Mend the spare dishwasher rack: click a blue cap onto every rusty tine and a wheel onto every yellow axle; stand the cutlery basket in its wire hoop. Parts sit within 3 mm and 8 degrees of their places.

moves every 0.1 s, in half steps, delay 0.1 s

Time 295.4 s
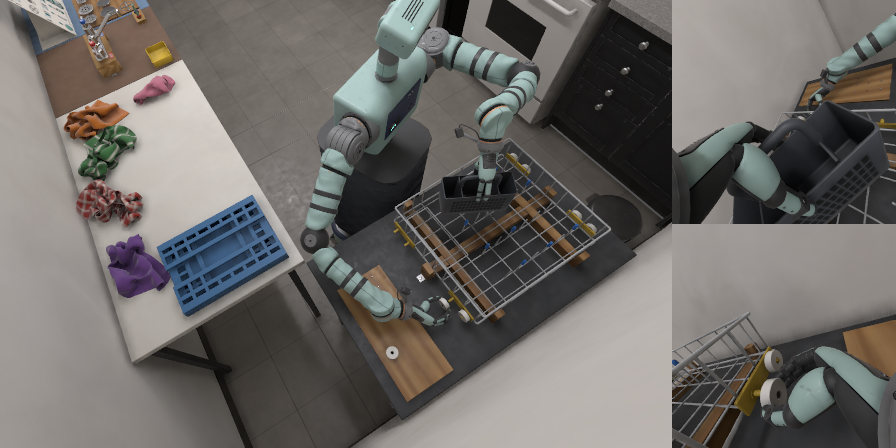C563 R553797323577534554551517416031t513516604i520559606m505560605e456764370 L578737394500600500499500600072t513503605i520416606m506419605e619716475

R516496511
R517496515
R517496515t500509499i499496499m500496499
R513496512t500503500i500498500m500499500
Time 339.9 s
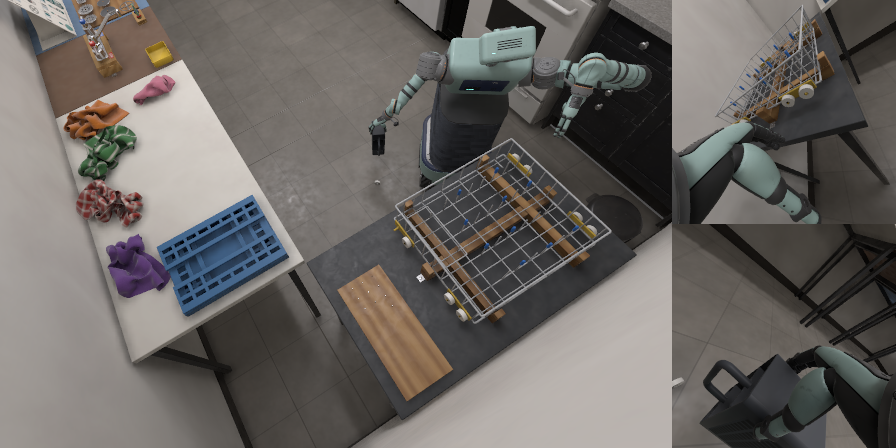C563 R520939616502600499400502500070t511499605i519583606m505580606e592848644 L677786483500600501539499592081t512510603i520411604m505411605e749778521

R500512498e508520490 L499506506e498524488
R500504500498500500500e507510493 L500498508498500500500
Rt502532498e503504495 L499496506
hold
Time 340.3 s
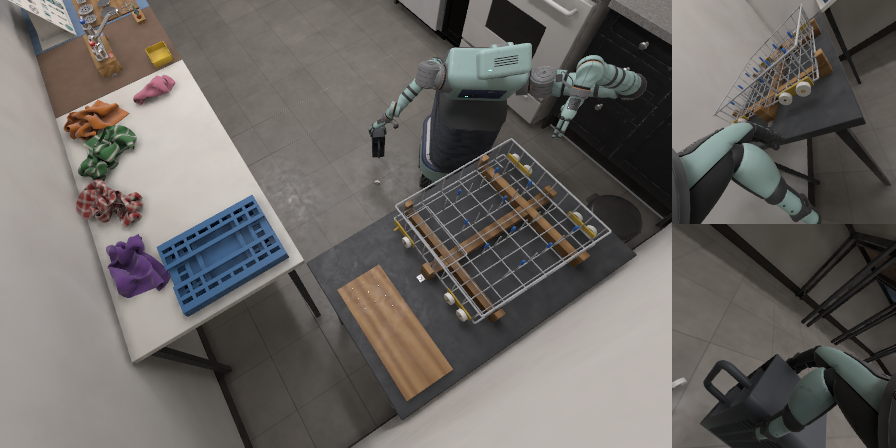C563 R520941615502600498400502500070t511499605i519583606m505580606e593850643 L677787484500600500539500592081t512510603i520411604m505411605e749781520

hold
hold
R500498500
R502504498500502500500
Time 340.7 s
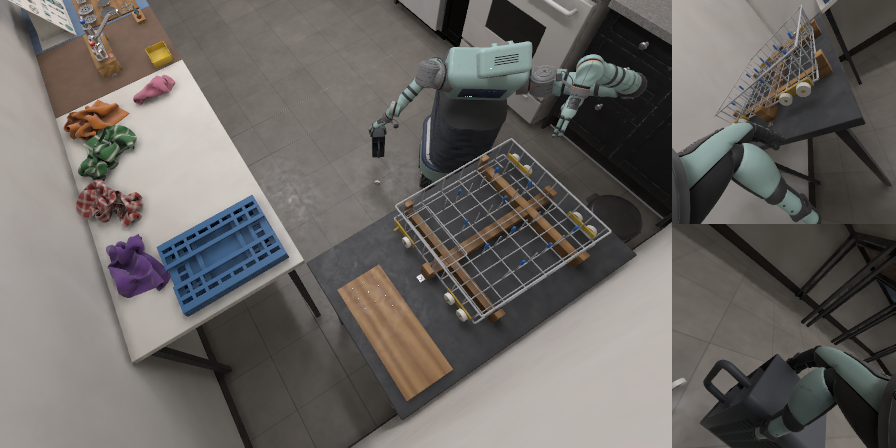C563 R520941616502600498400502500070t511499605i519583606m505580606e593850643 L677787484500600500539500592081t512510603i520411604m505411605e749780520

R509522492500506500500e498514490
R516540487500512500500e487522488
R519552484502516498500e477526486
R517558484502518498500e464524491
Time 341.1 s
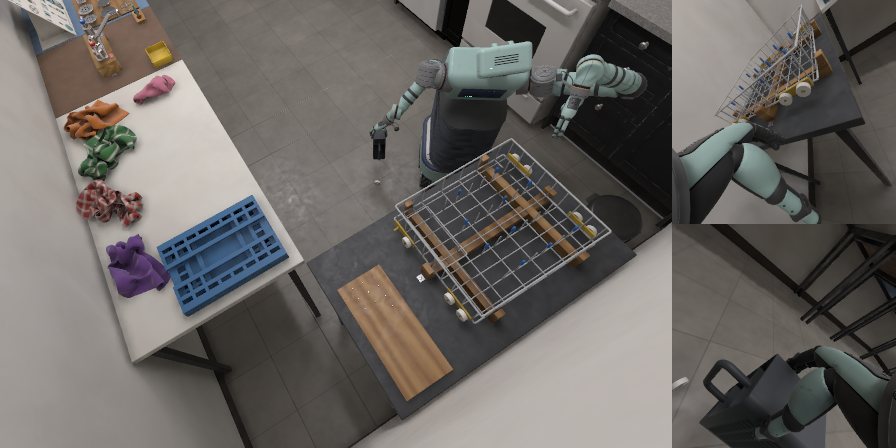C563 R523948613502600497400502507070t511499605i519583606m505580606e591854641 L677787484500600500539500592081t512510603i520411604m505411605e749780520

R514554489500518500500e447518498
R507546493500516500500e431514503
R497536495500514500500e419508504
R492526500500510500500e423502503
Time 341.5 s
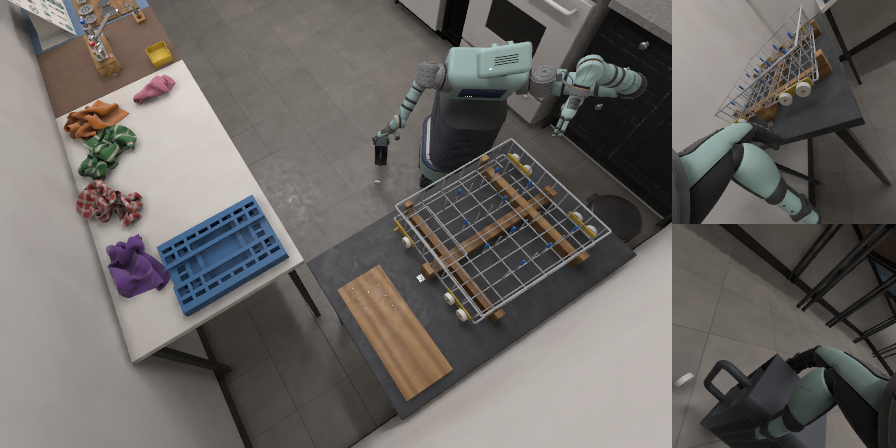C563 R525959611502600497402503518070t511499605i519583606m505580606e581857640 L677787484500600500539500592081t512510603i520411604m505411605e749780520

R492514502500506498500e445500501
R495504503500504498500e473500499 L500498502
Re490500500
hold
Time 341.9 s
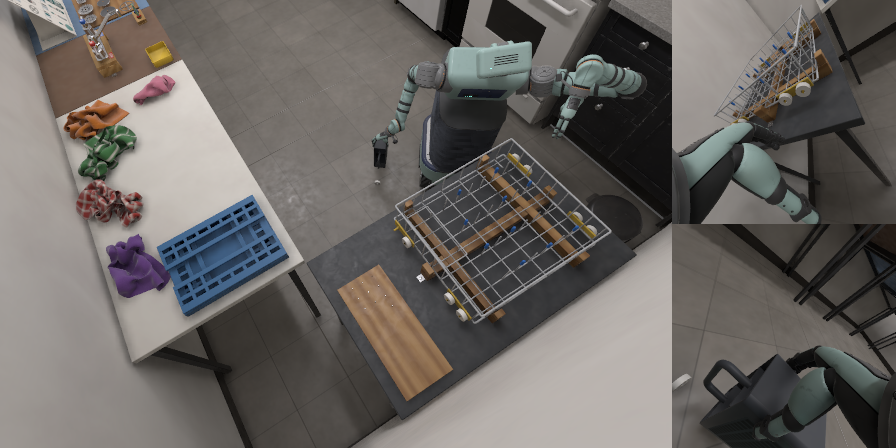C563 R523963611502600497403503523070t511499605i519583606m505580606e570857641 L677787484500600500539500592081t512510603i520411604m505411605e749780520

hold
hold
hold
R500498500
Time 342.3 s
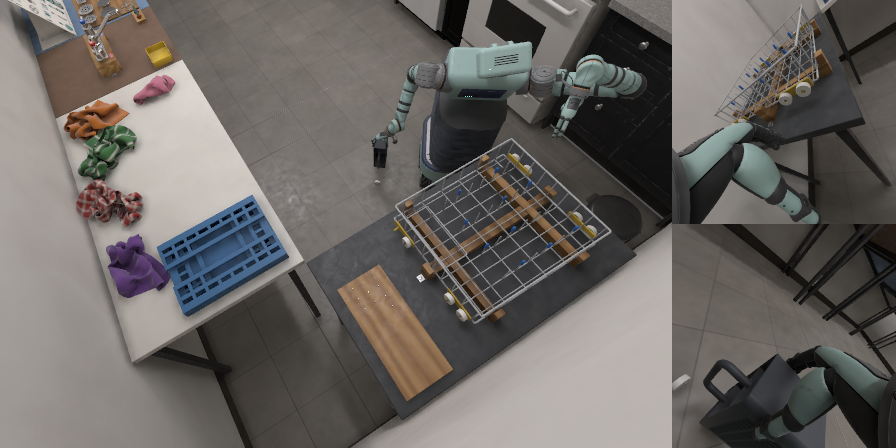C563 R523963611502600497403503523070t511499605i519583606m505580606e569857641 L677787484500600500539500592081t512510603i520411604m505411605e749780520

R500500498
hold
hold
R499506504502498500500
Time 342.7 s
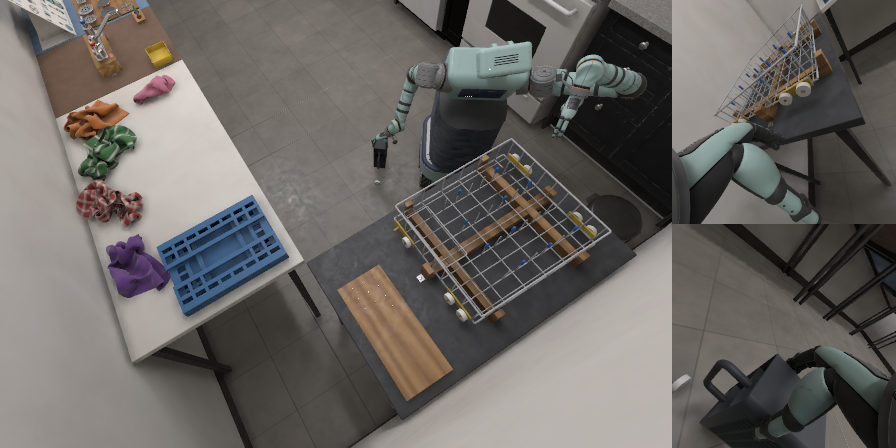C563 R523963610502600497403503523070t511499605i519583606m505580606e569858640 L677787484500600500539500592081t512510603i520411604m505411605e749780520

R499518506502496500500e482510489
R500534502e474518481
R500544500e480528471
R500540502
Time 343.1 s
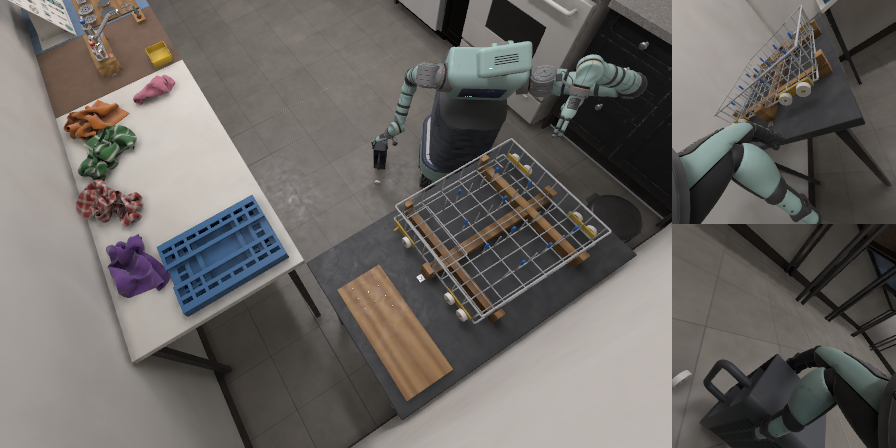C563 R523969611503600498402503521070t511499605i519583606m505580606e566860638 L677787484500600500539500592081t512510603i520411604m505411605e749780520

R498530500
R500522500
R500516502
R500510502
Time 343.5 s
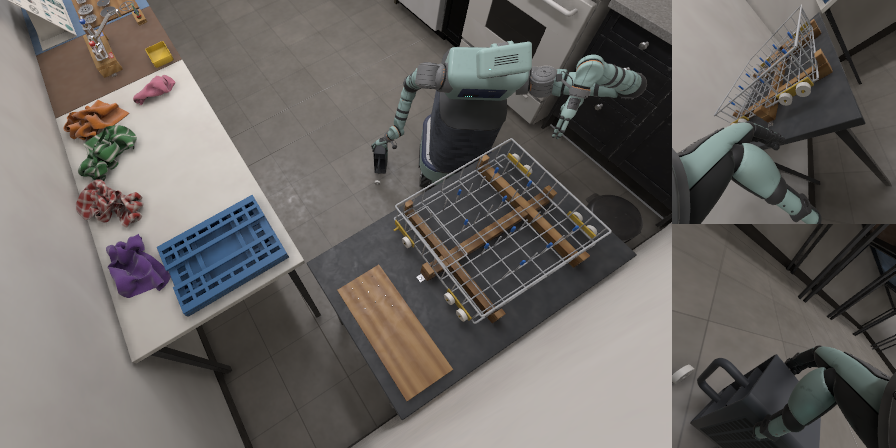C563 R523976611503600498402503521070t511499605i520583606m505580606e565865633 L677787484500600500539500592081t512510603i520411604m505411605e749780520

R500506502
R500506500
R500504500
R500504500
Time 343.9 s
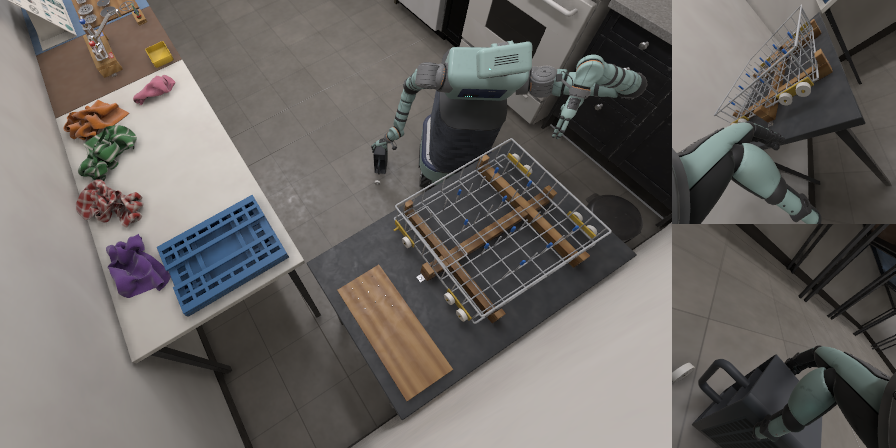C563 R523978611502600498402503521070t511499605i520583606m505580606e565867631 L677787484500600500539500592081t512510603i520411604m505411605e749780520

R500506500
R500506500
R500508500
hold
Rt502533499i500490502m500480498
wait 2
R502498500
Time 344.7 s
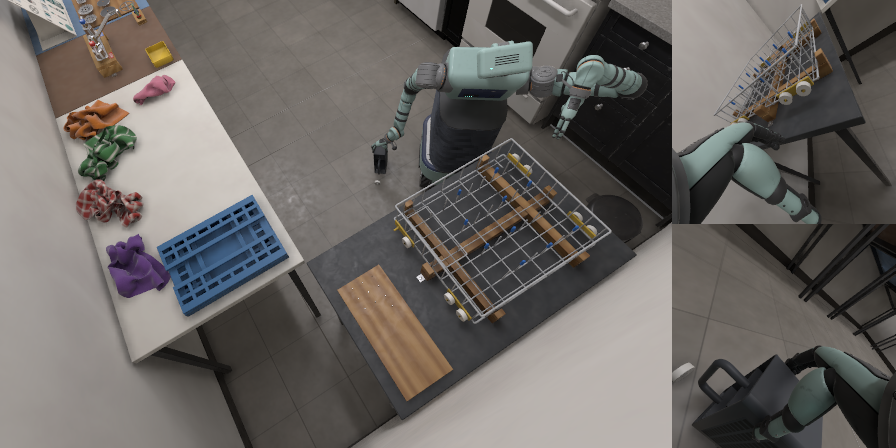C563 R523978611502600498402503521070t511498605i520582606m505579606e565867630 L677787484500600500539500592081t512510603i520411604m505411605e749780520

R502490500
R496486493502500500500
R495486487506500499500
R495492485508498498500
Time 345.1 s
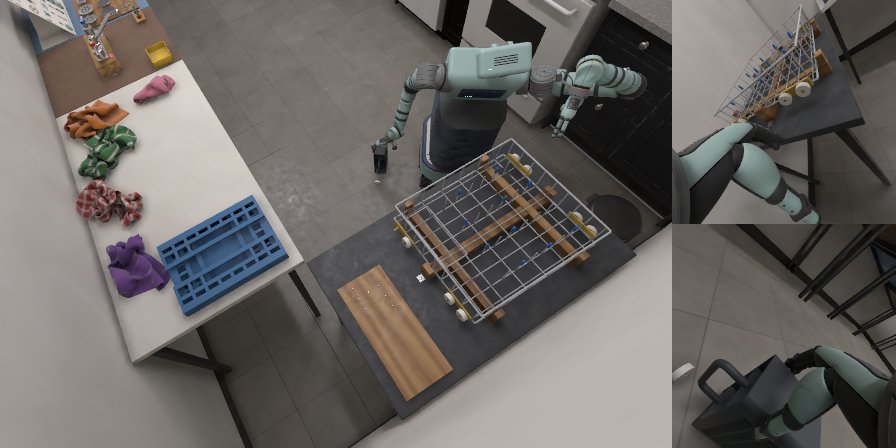C563 R523977610502600499402503522070t512499605i520583606m505580606e565866631 L677787484500600500539500592081t512510603i520411604m505411605e749780520

R495500485506498499500
hold
R500498498
hold
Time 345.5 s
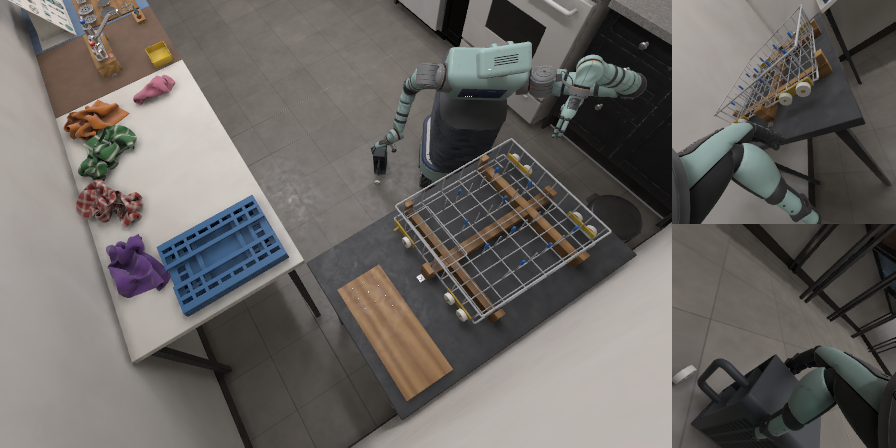C563 R522976608503600503402503521070t512499605i520583606m505580606e564867630 L677787484500600500539500592081t512510603i520411604m505411605e749780520

hold
hold
R500496500505498503500
R500494498509498506500
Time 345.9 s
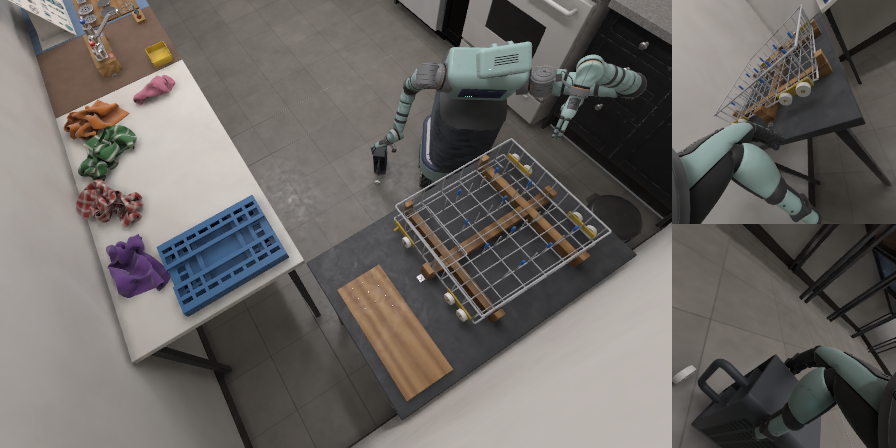C563 R522976608503600503402503521070t512499605i520583606m505580606e564867630 L677787484500600500539500592081t512510603i520411604m505411605e749780520

R500496498
R500500500
R500502500500500502500
R500502500
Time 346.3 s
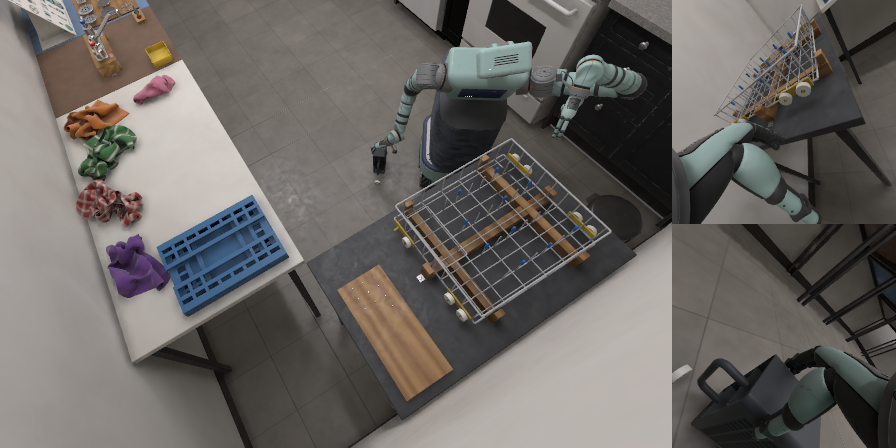C563 R522976607500600507402499520070t512499605i520583606m505580606e565868629 L677787484500600500539500592081t512510603i520411604m505411605e749780520

hold
R500500502
R500500502
R500500500
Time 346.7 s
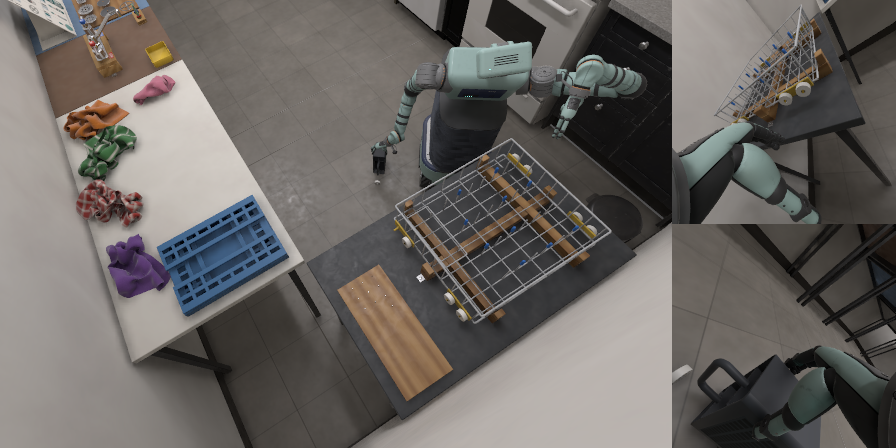C563 R522977607500600507402498520070t512499605i520583606m505580606e566869628 L677787484500600500539500592081t512510603i520411604m505411605e749780520

hold
hold
R500500502
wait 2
R501490504
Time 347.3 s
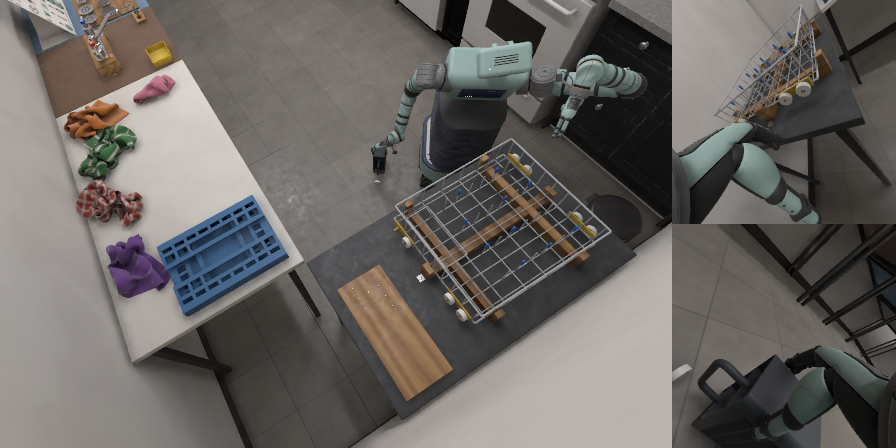C563 R522977608500600507402498520070t512499605i520583606m505580606e565869628 L677787484500600500539500592081t512510603i520411604m505411605e749780520

R502480510
R503480524504500497500e494482522
R506484540509502496500e485482519
R509488547511502496500e483482518
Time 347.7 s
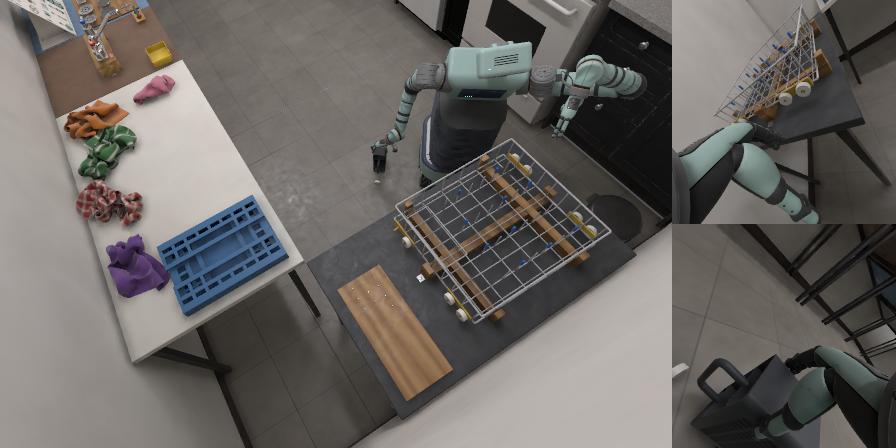C563 R522974611501600509402499520070t512499605i520583606m505580606e565865632 L677787484500600500539500592081t512510603i520411604m505411605e749780520

R510490551511502496500e489484516
R507492546511502496500e496490511
R505492538512500498500e500494508
R504494522508500498500
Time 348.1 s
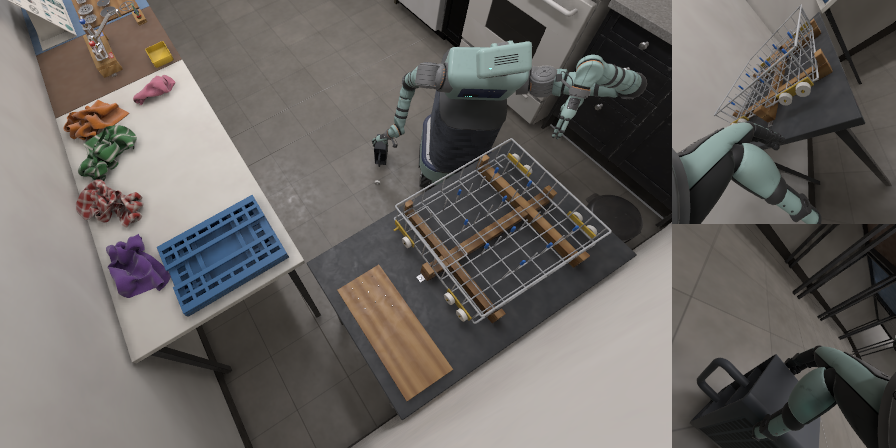C563 R524973621503599517402500521070t512499605i520583606m505580606e563863635 L677787484500600500539500592081t512510603i520411604m505411605e749780520

hold
hold
hold
hold
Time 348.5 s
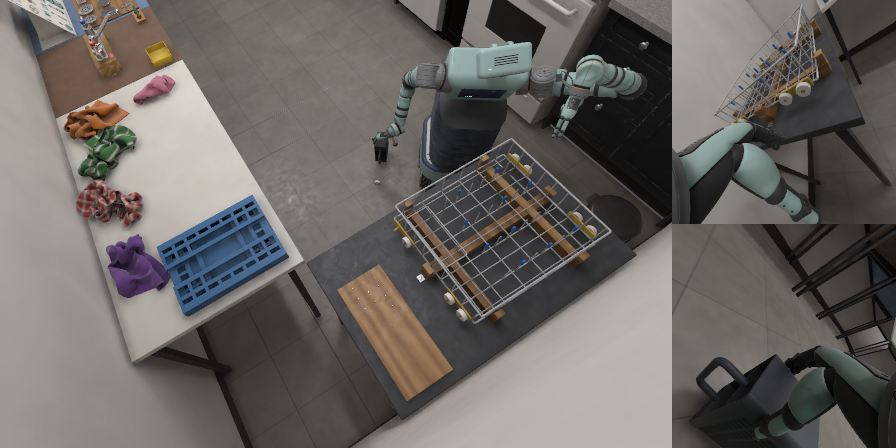C563 R525973623504598520402500521070t512499605i520583606m505580606e563862635 L677787484500600500539500592081t512510603i520411604m505411605e749780520

R480514400493498504500
R462526298483496505500e480570410
R458518260477496507500e472572389
R460500257475496507500e473560383
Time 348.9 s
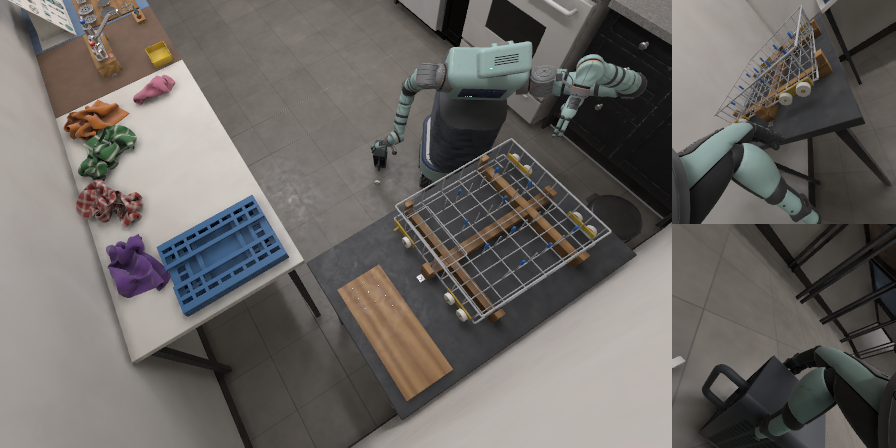C563 R521976602502599514402499520070t512499605i520583606m505580606e561870626 L677787484500600500539500592081t512510603i520411604m505411605e749781520

R464478258475494507500e476550378
R470462269475494507500e480538380
R481454322475496507500e486522411
R491454383478498504500e492510451
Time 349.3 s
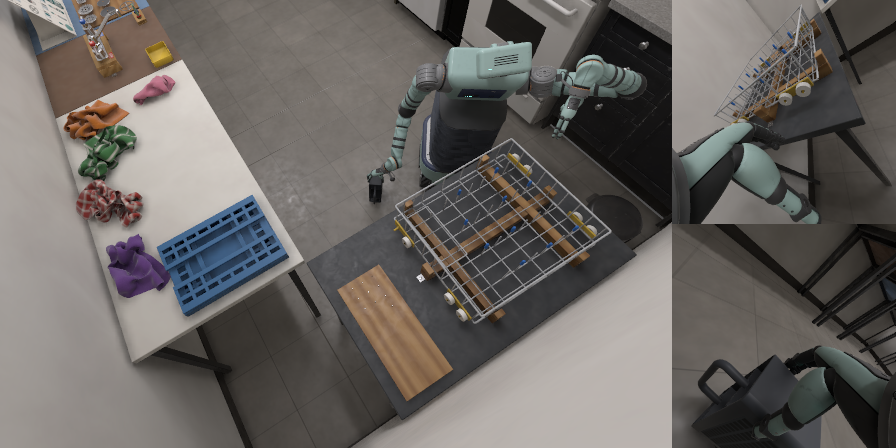C563 R513973549497600496401497517070t512499605i520583606m505580606e556881600 L677787484500600500539500592081t512510603i520411604m505411605e749780520

R495460432482500504500
R498470462486500503500
R500480482
R501486494496500501500
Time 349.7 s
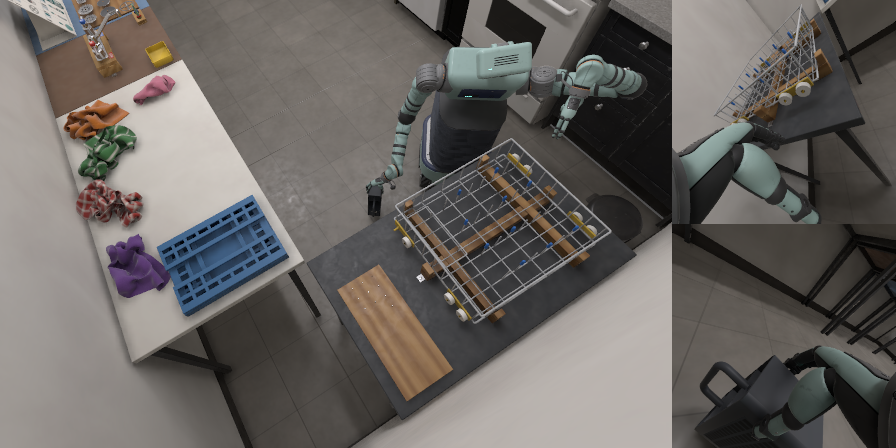C563 R511965530494598482401497517070t512499605i520583606m505580606e556882594 L677787484500600500539500592081t512510603i520411604m505411605e749780520

R500490498496500501500
hold
hold
Rt501531499i498490502m500478498
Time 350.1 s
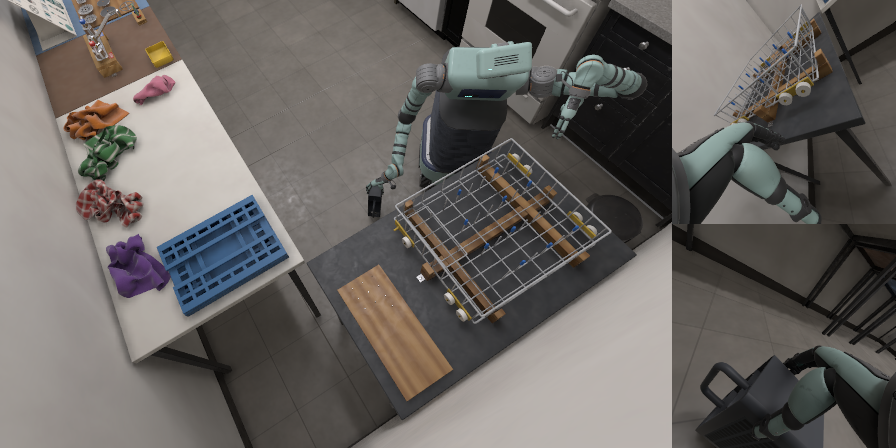C563 R511964529493598480401497517070t512499605i520583606m505580606e556882594 L677787484500600500539500592081t512510603i520411604m505411605e749780520

R500494502500498500500
R496472503500492500500
R490448502498486500500
R486430503496484501500
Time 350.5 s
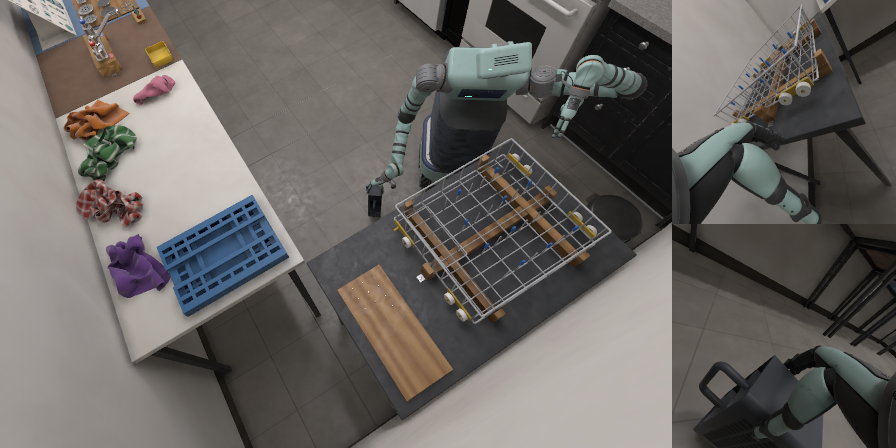C563 R511962529494598480401497514070t512499605i519584606m505580607e555882596 L677787483500600500539500592081t512510603i520411604m505411605e749780520

R485418505496482499500e469476549
R483412505498482498500e465472548
R483412505498484498500e465472542
R483414505496484501500e467472537
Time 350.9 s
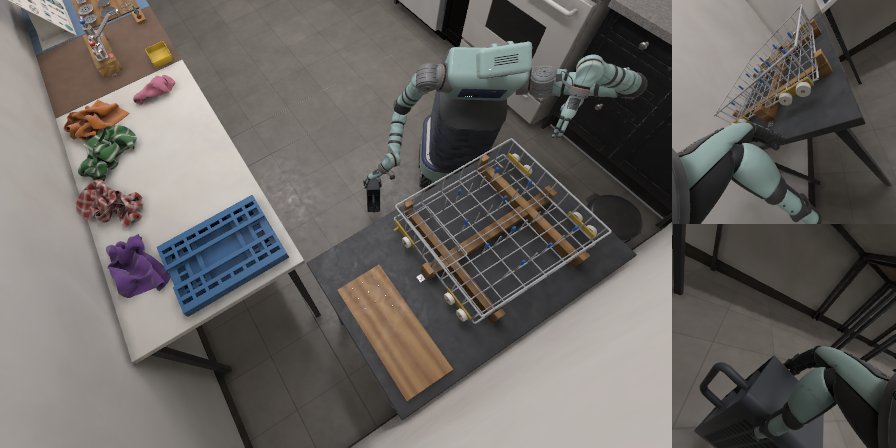C563 R508945530497597477400497501070t512499605i519583606m505580607e550876608 L677787484500600500539500592081t512510603i520411604m505411605e749780520

R482414504496482501500e464470536
R482412504498482498500e462466532
R483412505498484498500e459462529
R483412505496484501500e458458527
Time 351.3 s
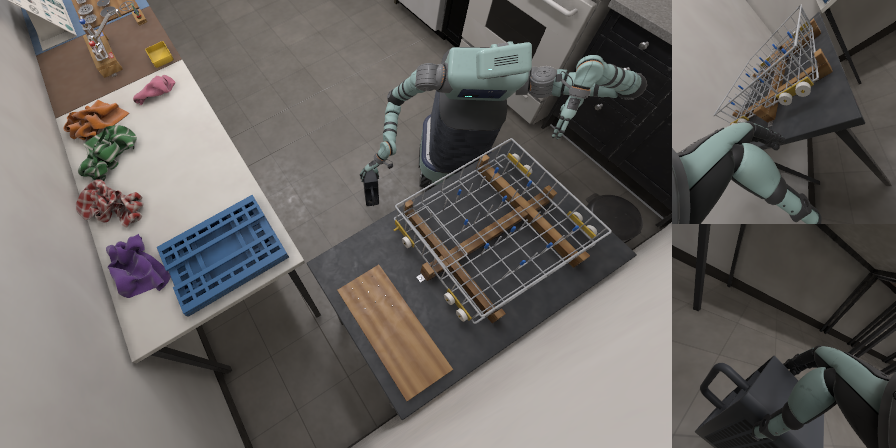C563 R504927530501597475401498488070t512499605i519583606m505580607e542869616 L677787484500600500539500592081t512510603i520411604m505411605e749781520

R482414504496484501500e458456525
R486424503498482500500
R488440502498484498500
R494466501498490498500
